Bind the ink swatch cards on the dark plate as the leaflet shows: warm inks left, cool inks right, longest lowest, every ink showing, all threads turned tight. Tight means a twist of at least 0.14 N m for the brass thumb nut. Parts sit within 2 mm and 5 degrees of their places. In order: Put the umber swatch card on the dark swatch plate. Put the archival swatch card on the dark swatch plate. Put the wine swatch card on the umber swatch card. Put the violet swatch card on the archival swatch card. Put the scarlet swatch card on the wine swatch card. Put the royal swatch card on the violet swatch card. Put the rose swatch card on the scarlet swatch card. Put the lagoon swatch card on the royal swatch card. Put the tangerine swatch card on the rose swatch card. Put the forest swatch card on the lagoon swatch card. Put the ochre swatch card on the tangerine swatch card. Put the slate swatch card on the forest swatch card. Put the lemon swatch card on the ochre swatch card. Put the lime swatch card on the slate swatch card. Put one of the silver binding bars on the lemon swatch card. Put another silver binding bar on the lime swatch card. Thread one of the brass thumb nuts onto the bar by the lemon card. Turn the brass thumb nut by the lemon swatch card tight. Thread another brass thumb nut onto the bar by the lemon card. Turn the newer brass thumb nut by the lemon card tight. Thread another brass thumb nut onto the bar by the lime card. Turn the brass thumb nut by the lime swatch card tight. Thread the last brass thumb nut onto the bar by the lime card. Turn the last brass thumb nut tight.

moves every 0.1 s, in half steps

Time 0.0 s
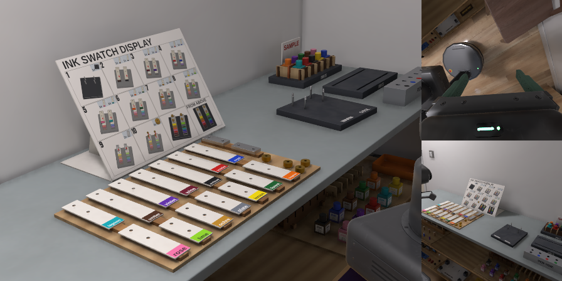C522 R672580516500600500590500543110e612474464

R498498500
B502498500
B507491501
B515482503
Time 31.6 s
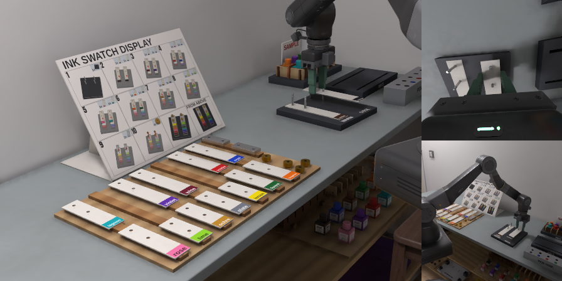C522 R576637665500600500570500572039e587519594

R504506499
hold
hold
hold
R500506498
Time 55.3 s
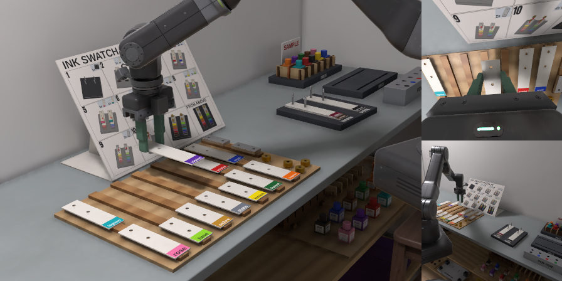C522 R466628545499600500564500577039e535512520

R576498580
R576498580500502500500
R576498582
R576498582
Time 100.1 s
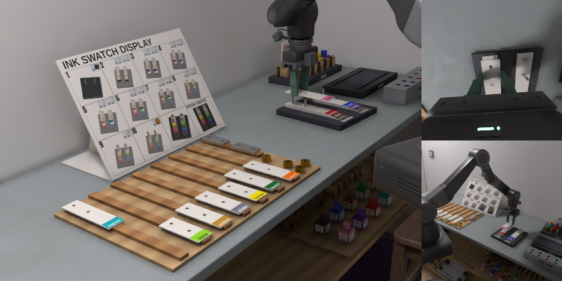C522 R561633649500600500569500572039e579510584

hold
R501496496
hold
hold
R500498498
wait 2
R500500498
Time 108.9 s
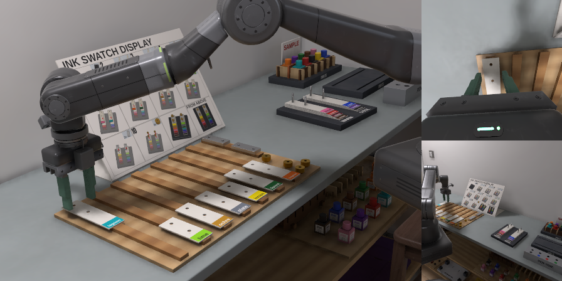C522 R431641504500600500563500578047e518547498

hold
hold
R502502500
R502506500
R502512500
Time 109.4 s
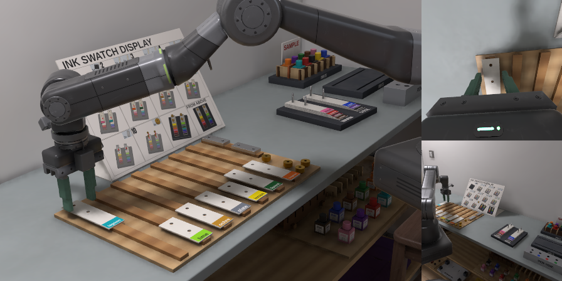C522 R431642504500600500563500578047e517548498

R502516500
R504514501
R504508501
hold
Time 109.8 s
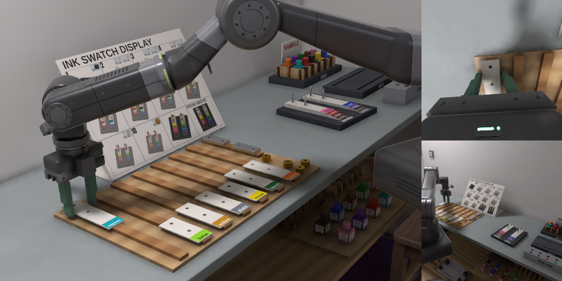C522 R431644504500600500563500578047e517549498

hold
R502498500500500500460
R502498500500500500460
R502498500500500500460
hold
R502498498500500500460
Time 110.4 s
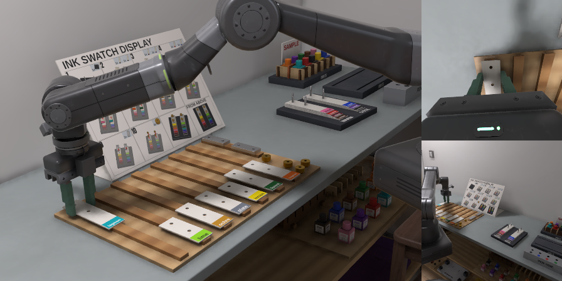C522 R431645504500600500563500578039e517550498

R502498498500500500490
R502498498500500500490
R502498500500500500490
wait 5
R502488500
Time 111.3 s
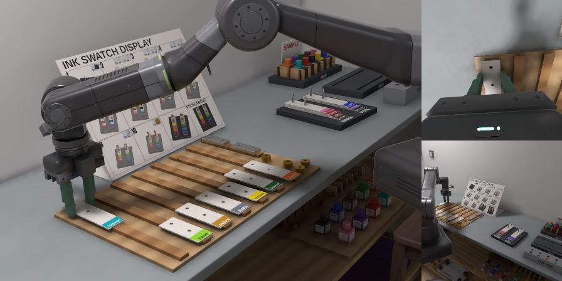C522 R431644504500600500563500578039e517550498

R502476500
R506454503
R513440509
R527434528
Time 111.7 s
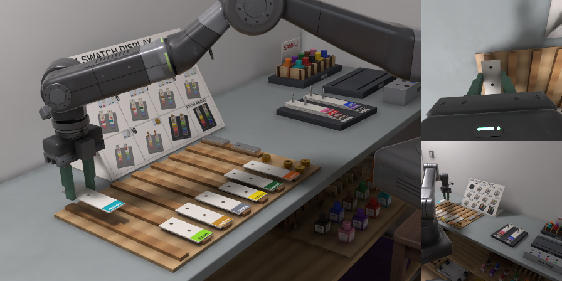C522 R433634506500600500563500578039e519544498

R542444547500502500500
R559462564
R571484575
R576494582
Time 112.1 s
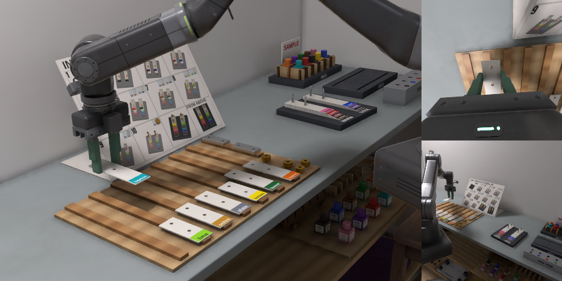C522 R446628520500600500563500577039e525526505

R576498584
R576498584500502500500
R578498584
R578496584500502498500
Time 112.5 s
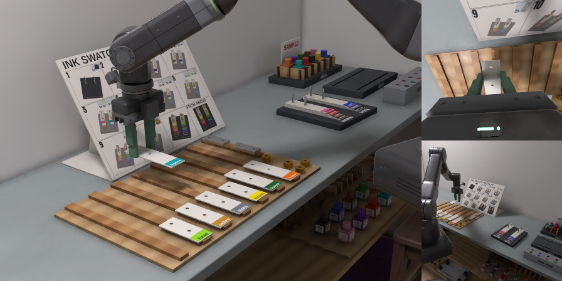C522 R462628539500600500564501577039e533515515

R578498584
R576498584
R576498582500502500500
R578498582
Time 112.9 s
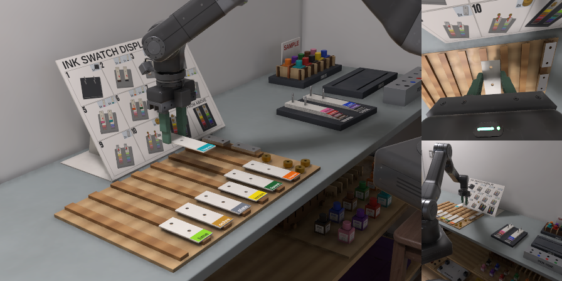C522 R478628557500600499565501576039e539508526

R578498584
R576498584
R576498584502502500500
R578498582
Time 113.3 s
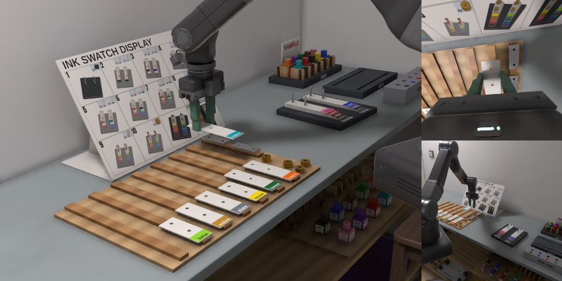C522 R495628575500600500566500575039e546503536

R578498582
R576498582500502498500
R576498584
R576498584
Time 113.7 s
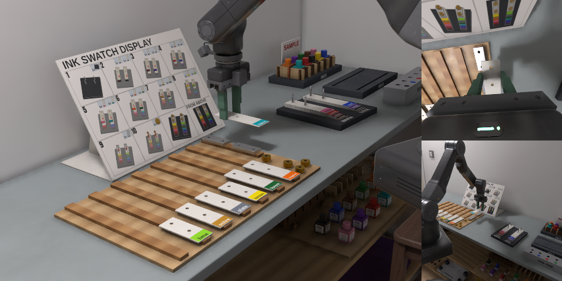C522 R511628593500600500566500575039e554501547

R578498584
R578498582502502500500
R576498582
R576498582500502500500
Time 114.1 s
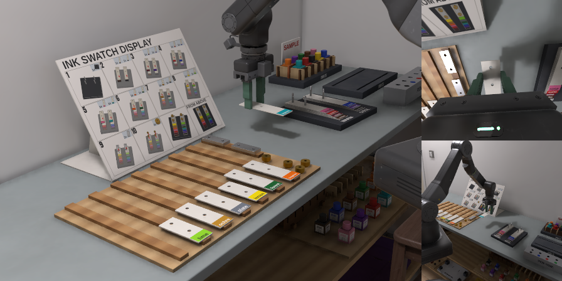C522 R527628611500600500567500574039e562500558

R578498584
R576498584
R576498584
R576498582502502498500
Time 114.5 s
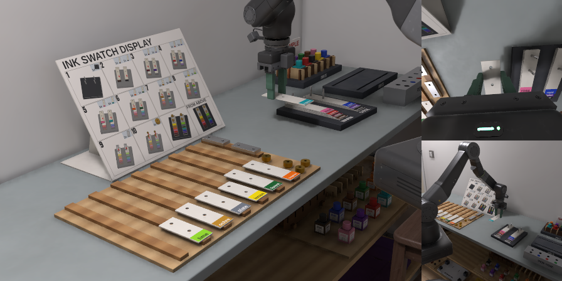C522 R544628629500600500567501574039e570502569

R576500582
R576498584500502500500
R576498584500502500500
R576500582
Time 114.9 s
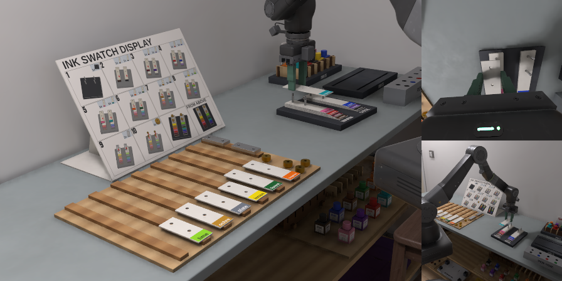C522 R558628645500600499568501573039e579507580

R574500579
R567502574
R559506564
R540514544500502500500
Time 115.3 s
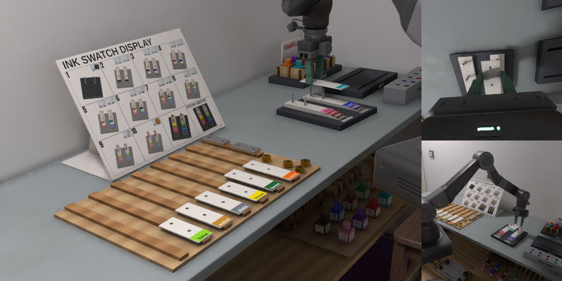C522 R574629663500600500569500573039e586513590

R524520525
R510516510
R504508501502500498500
R500502498
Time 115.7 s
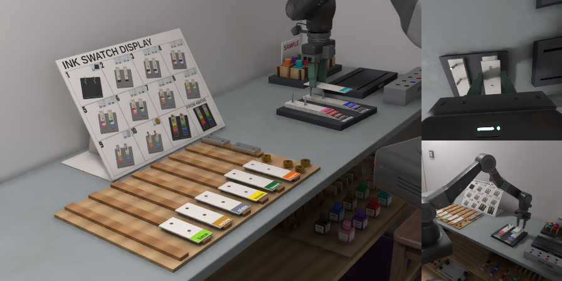C522 R576633665500600500569500572039e588516593

hold
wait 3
R499498496
hold
hold
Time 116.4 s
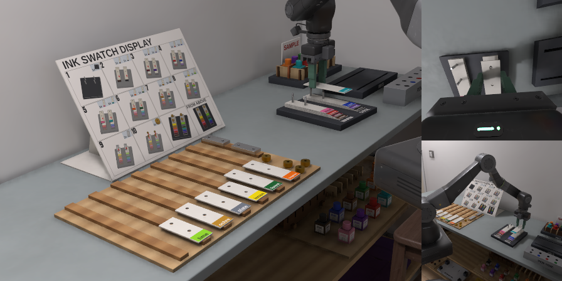C522 R576633665500600500569500572039e587516593

hold
R498502498
R498504498
R500510498
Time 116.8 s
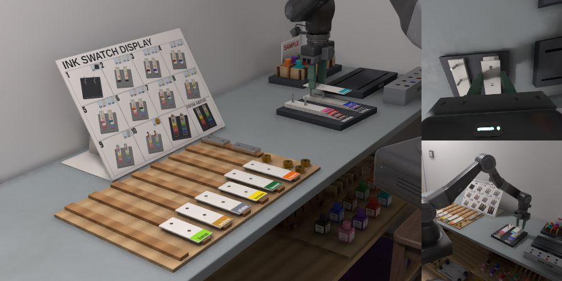C522 R576633665500600500569500572039e587517593

R500514498
R498516500
R498514500
R500508498
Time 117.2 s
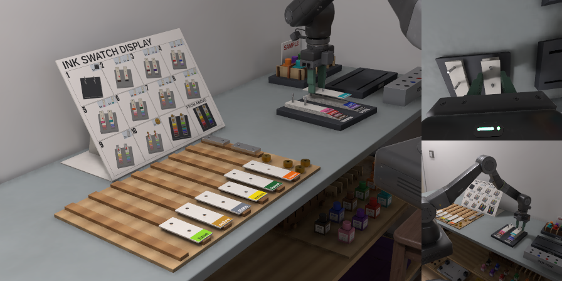C522 R576637665500600500569500572039e587519594

R502502498
R504502499
R505502497
R505504497
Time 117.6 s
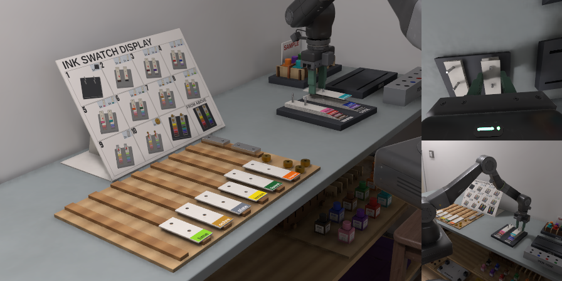C522 R576637665500600500569500572039e587519594

R502504498
hold
hold
hold
R500502498500500500500
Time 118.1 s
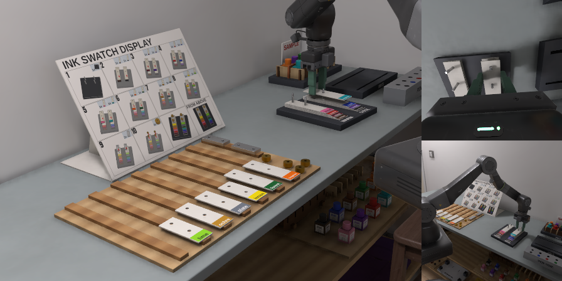C522 R576638665500600500569500572039e587519595

R498508498
R498512498
R498514498
R500510498
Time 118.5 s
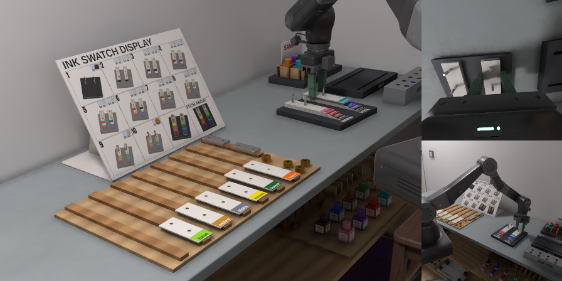C522 R576641665500600500569500572039e586521595

R500506500500500500510
R500500500500500500508
hold
R500498498
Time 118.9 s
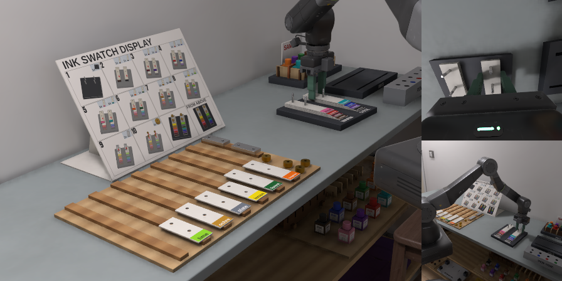C522 R576642665500600500569500572040e586521596

hold
hold
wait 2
R500490498
R500478498
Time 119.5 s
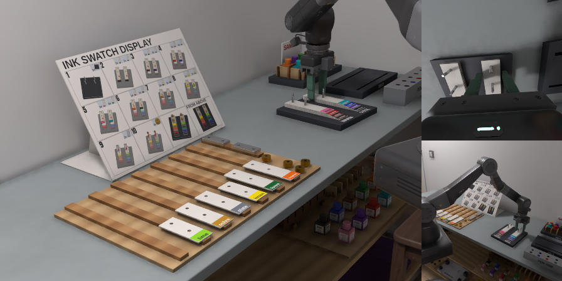C522 R576641665500600500569500572047e586521596

R501456496
R499442494
R492444480
R485460462
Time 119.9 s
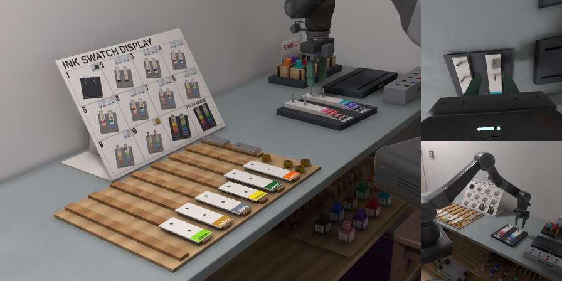C522 R575630662500600500569500572047e587514591

R475478438
R465492418500498500500
R460498403
R456498398500498500500
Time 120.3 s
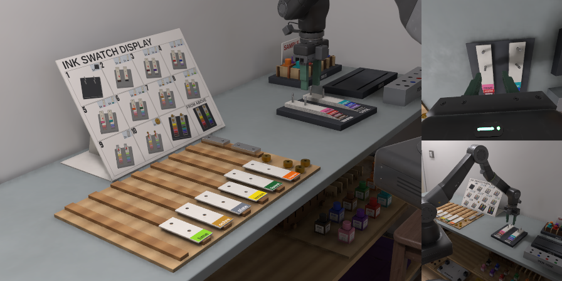C522 R568628647500600500569500573047e584505582

R457498396500496500500
R457500396
R459500396
R459498396498498502500
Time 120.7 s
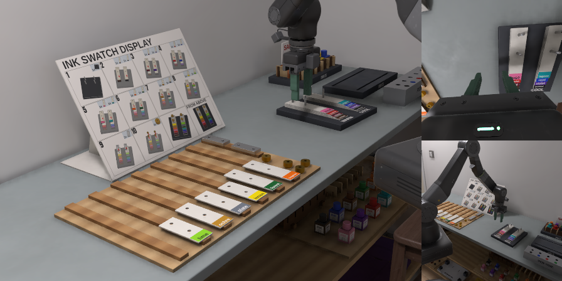C522 R557628622500600501567499574047e578498569

R459498396
R457498396500498500500
R457498396500498500500
R459498396
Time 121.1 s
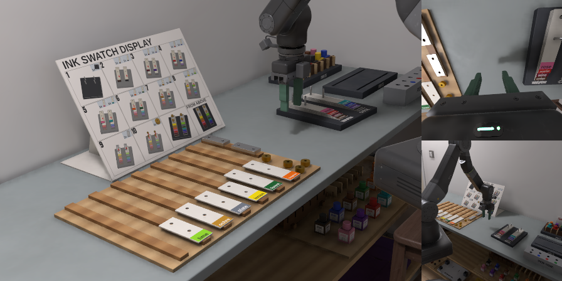C522 R549628602500600501566499575047e572492557

R460500399498498500500
R458500398498496500500
R459500396
R459498396500498502500
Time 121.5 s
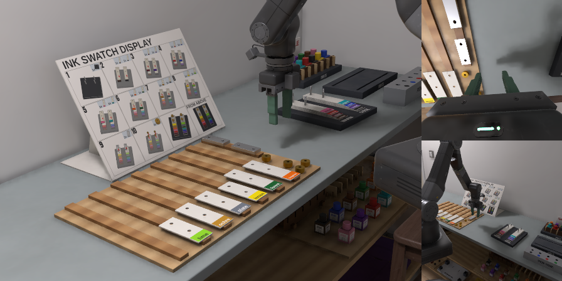C522 R538628578501600500565499576047e567489544

R459498396500498502500
R458498398
R460500401498498502500
R463504407
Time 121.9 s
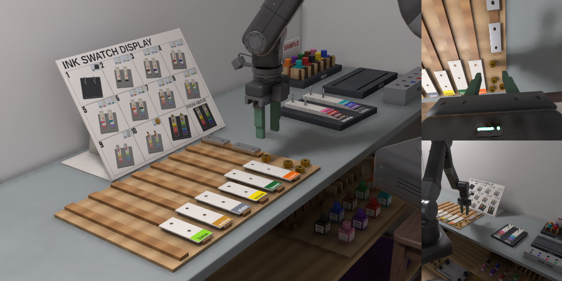C522 R529629556500600500564500577047e563488530

R471520427500498500500
R479536449500498500500
R489546473
R496546491
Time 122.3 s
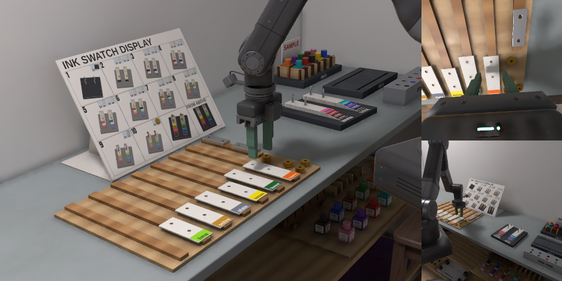C522 R525637546500600501563499578047e555492523

R502534500
R502520500
R502508500
hold
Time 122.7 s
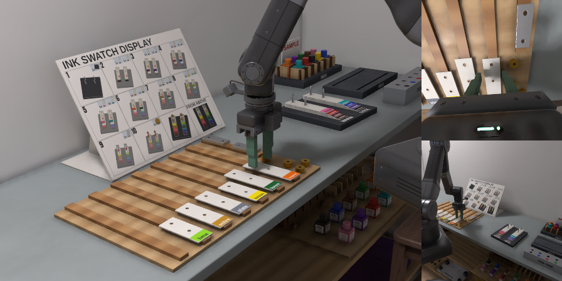C522 R525641546500600500563500578047e551496524

hold
hold
hold
R504500501
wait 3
R502502500
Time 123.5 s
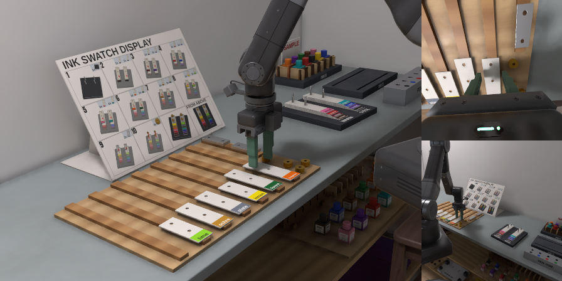C522 R525641547500600500563500578047e551496525

R502506500
R502512500
R504516501
R504512501
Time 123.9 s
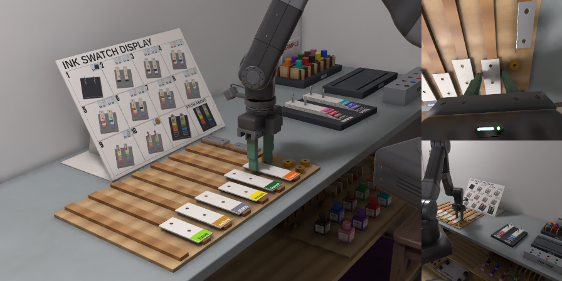C522 R525643547500600500563500578047e549498525

R502506500
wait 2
R502500498500500500460
R502500498500500500460
R502498500500500500460
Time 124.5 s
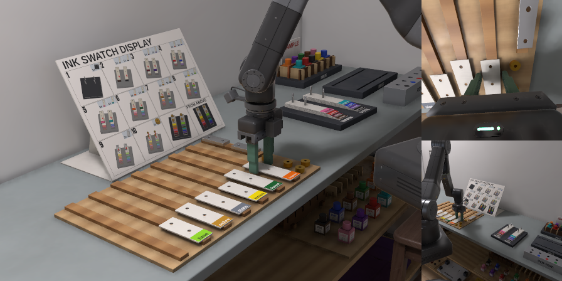C522 R525645547500600500563500578047e548499525

R502498500
hold
R502500500500500500490
R502500500500500500490
R502500500500500502490
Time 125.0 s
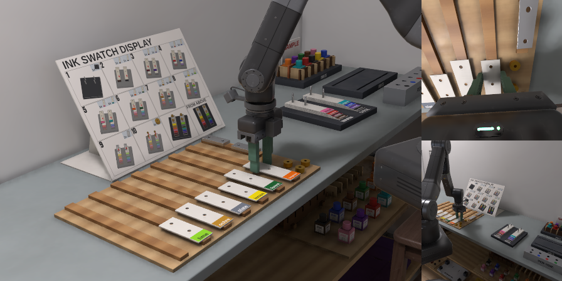C522 R525645547500600500563500578039e548499525

hold
hold
hold
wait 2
R502490500
